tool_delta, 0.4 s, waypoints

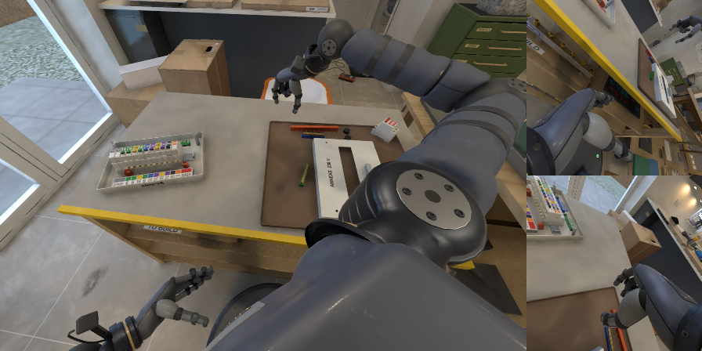R 70 351 548, 0 100 0, -72 0 70, 39, tips 15 10 124, 15 84 125, 7 44 74, -10 41 66, -21 39 59. L -133 520 56, 98 18 9, 16 -42 -89, 96, tips 15 12 123, 21 -106 124, 4 -106 125, -13 -107 122, -28 -104 102. Base. Head -43 53. Camera 544, 0 80 61, 100 0 0

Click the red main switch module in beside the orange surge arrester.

R501501500500500500499t500499500i500500500m500500500r500500499l500500500 L500500500 B500500440 E500500
